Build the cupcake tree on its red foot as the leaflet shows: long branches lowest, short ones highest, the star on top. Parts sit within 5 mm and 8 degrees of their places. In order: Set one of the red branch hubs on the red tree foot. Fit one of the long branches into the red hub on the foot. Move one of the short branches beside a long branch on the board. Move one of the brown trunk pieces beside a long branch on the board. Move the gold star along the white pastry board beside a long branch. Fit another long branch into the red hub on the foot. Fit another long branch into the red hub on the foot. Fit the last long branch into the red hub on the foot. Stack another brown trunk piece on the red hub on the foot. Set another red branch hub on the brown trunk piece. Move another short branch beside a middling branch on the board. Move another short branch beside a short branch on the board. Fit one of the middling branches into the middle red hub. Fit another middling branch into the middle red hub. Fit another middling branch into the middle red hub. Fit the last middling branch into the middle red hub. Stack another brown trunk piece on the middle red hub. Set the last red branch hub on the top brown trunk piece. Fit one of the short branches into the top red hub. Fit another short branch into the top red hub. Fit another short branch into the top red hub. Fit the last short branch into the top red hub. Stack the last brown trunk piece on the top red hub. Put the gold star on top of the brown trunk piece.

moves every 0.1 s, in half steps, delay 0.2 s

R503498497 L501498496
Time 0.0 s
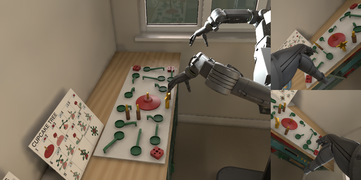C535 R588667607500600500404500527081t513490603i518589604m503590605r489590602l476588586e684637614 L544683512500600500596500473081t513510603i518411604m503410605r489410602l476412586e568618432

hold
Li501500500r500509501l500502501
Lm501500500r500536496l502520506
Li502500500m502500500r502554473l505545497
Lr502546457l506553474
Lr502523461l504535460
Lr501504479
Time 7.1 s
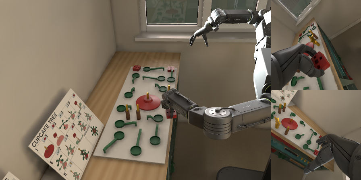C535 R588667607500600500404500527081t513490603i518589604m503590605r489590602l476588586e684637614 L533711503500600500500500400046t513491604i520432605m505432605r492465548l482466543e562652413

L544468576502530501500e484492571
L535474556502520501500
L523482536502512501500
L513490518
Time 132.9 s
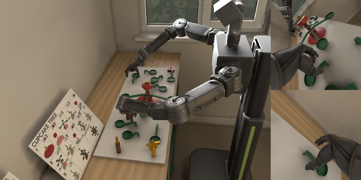C535 R479728627500600500402500520072t512497605i520582606m506582606r492534555l482533550e567653647 L480728512499600500480500402036t512485604i520436606m505437606r491466556l482467550e532665450

Rt500510500i500490500m500490500 L501516498
Rt500511500i500489500m500489500 L501526498t500494500i500507500
Rt500510500i500490500m500488500 L503532499t500495500i500507500m500506500
Rt500510500i500490500m500495500 L502530501t500496500i500507500m500506500
Rt500503500i500496500m500495500 L502522501t500496500i500507500m500506500
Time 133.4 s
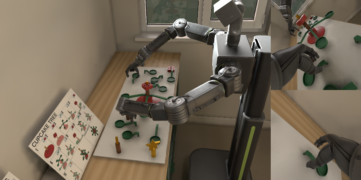C535 R479728627500600500402500520056t513505605i520573606m506573606r492534555l482533550e567653647 L480730512500600500480500402025t512479605i520442606m505442606r491466556l482467550e532666450

Rt500503500i500495500m500496500 L502512501t500496500i500507500m500506500
Rt500499500i500499500m500499500 Lt500495500i500507500m500506500
Rt500504499i500496499m500498499 Lt500495500i499507500m500506500
Rt500501500i500499500 Lt500500499i499503499
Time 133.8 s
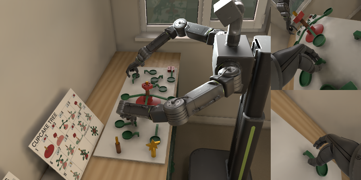C535 R479728627500600500402500520041t513512605i520565606m506565606r492534555l482533550e567653647 L480735512500600500480500402012t513474605i520451606m505450606r491466556l482467550e532669451

Rt500503499i500498499m500497499 Lt501494498i499505498m500503498r500500499
Rt500501500i500501500m500499500 Lt501488496i498507497m500505497r500500497l500500498
Lt502481494i499506496m499505496
Li499505497
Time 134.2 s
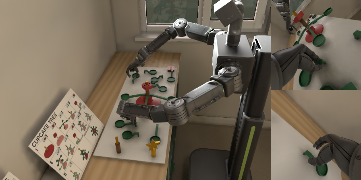C535 R479728627500600500402500520037t513514605i520563605m506564605r492534555l482533550e567653647 L480735512499600500480500402009t512475605i520455606m505453606r491466556l482467550e532669451

Lt503481494i499508496m499506497r500500498l501500498
Li498510496m500508497r500500498
L502486501t502484495r500500498l501500498e497488503
L503466499500498500500
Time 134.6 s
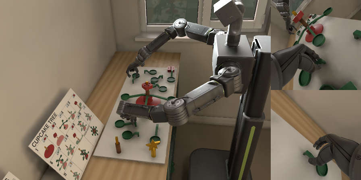C535 R479728627500600500402500520036t513515604i520564605m506563605r492534555l482533550e567653647 L480735512499600500480500402007t512473604i521453606m505452605r491466553l482467547e532669451

L504436501500492500500r500500498l500500498
L504404501499482502500
L506378513499472502500
Re497502497 L513366528501462503500i497509497r500499498l500499498e514432473
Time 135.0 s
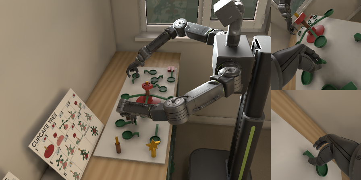C535 R479728627500600500402500520036t513515604i520564605m506563605r492534555l482533550e567653647 L480729512499600500482500402007t512473605i521454606m506453606r492467551l482467545e533664449

L522372555501454503500e509426486
L533390583501450503500
L540416609501448503500
L546444627502446501500t503483494r500499499l500499499
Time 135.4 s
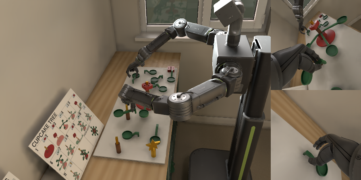C535 R479728627500600500402500520036t513515604i520564605m506563605r492534555l482533550e567653647 L481710516498600499501499400007t512473605i521454606m506453606r492466549l482466544e535655445

L548464634504448501500e473434567
L550476634503452503500
L547480625501458503500
L542484610501466503500
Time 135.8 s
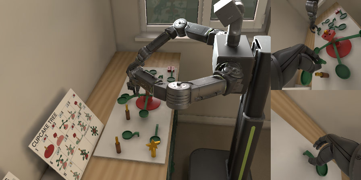C535 R479728627500600500402500520036t513515604i520564605m506563605r492534555l482533550e567653647 L488699535497600498531499405007t512473604i521454606m506453606r492465548l482465543e533644451

L534488590502476501500r500499499
L526492567502484501500
L518494543502490501500
hold
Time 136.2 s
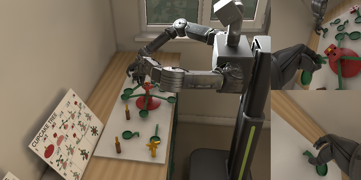C535 R479728627500600500402500520036t513515604i520564605m506563605r492534555l482533550e567653647 L495696556496600497551500414007t512473604i521454606m506453606r492465547l482465542e528635468

hold
hold
hold
hold
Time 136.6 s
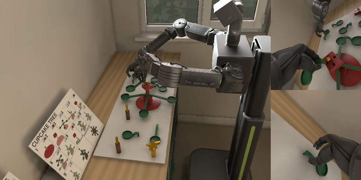C535 R479728627500600500402500520036t513515604i520564605m506563605r492534555l482533550e567653647 L496696560496600498553500415007t512473604i521454606m506453606r492464547l482465542e527634470

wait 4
L500506500500492504500
L499512502500484506500
L501516503500486506500e496496516
L502516501
L503516499
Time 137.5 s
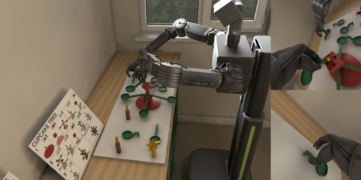C535 R479728627500600500402500520036t513515604i520564605m506563605r492534555l482533550e567653647 L496697560494600497558501418007t512473604i521454606m506453606r492464547l482465542e527634471

L503516497
L503514499
L503508499
L501504498
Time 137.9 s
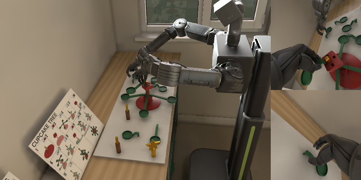C535 R479728627500600500402500520036t513515604i520564605m506563605r492534555l482533550e567653647 L496700561493600497559502419007t512473604i521454606m506453606r492464547l482465542e527634472

hold
hold
L503498499
hold
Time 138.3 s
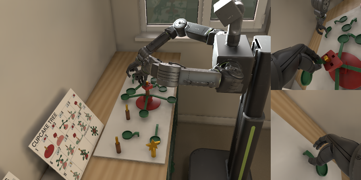C535 R479728627500600500402500520036t513515604i520564605m506563605r492534555l482533550e567653647 L496701561493600497559502419007t512473604i521454606m506453606r492464547l482465542e526635472

hold
hold
L503506499
L503512499
L503516497t504483495i497510496
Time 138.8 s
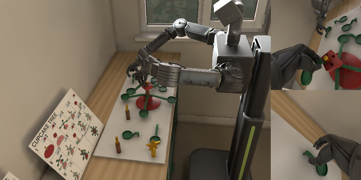C535 R479728627500600500402500520036t513515604i520564605m506563605r492534555l482533550e567653647 L496701561493600497559502419007t512473604i521454606m506453606r492464547l482465542e526635472

L501516496
L503512497500498500500
L503508499
hold
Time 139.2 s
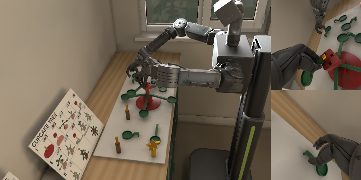C535 R479728627500600500402500520036t513515604i520564605m506563605r492534555l482533550e567653647 L496704560493600497559502420007t513473605i520454606m506453606r492464547l482465542e526636472

hold
hold
R501506498t500505500i500495500m500495500 Lt501491497i499505498m500504498
R501516498501498498500 L503502499t501500500i500499500m500501500
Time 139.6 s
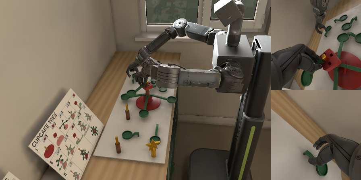C535 R479728627500600500402500520036t513515604i520564605m506563605r492534555l482533550e567653647 L496704561493600498560502420007t513473605i520454606m506453606r492464547l482465542e526637472

R501526498 Lt500501500m500499500
R501532498t500504500i500495500m500495500 Lt500501500i500498500m500498500
R503530499t500504500i500496500m500496500 Lt500501499i500497500m500497499
R503522499t500504500i500495500m500496500 Lt501502500i500496501m500497500
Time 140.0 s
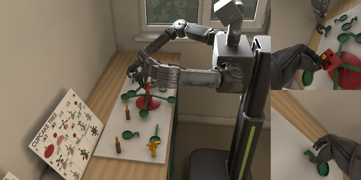C535 R479731627500600501402500520027t513520604i520559605m505559605r492534555l482533550e566654647 L496704561493600498560502420010t513476605i520454606m506452606r492464547l482465542e526637472

R503512499t500504500i500495500m500495500 L503500499t501507500i500486500m500491500r500500502l500501503
Rt500504500i500495500 L503498499t500507500i500483499m500490500r500501503
Rt500504500i500495500m500495500 L503496499t500504500i500483498r500502506l501502505
Rt500505500i500495500m500495500 L503490499r500501503l500501502
